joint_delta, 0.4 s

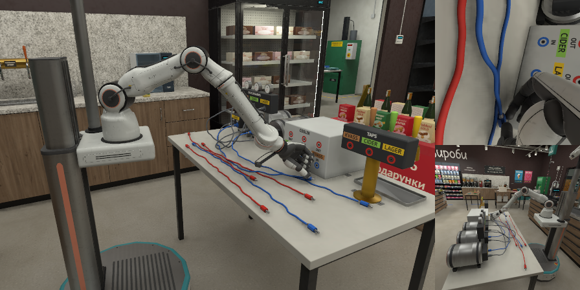R joints 23 60 82 -51 -29 -25, 835 -257 818, 58 -53 -62, 58 80 -15, 0, tips 24 52 154, 26 82 157, 9 62 105, -14 57 93, -31 56 84. Torso joints 591. Base. Camera 108 -1267 1362, 27 91 -32, 96 -29 -1

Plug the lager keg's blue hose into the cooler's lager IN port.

R497512482417465557500t500502499i500497498m500500499r500500499l501500500 B500500500
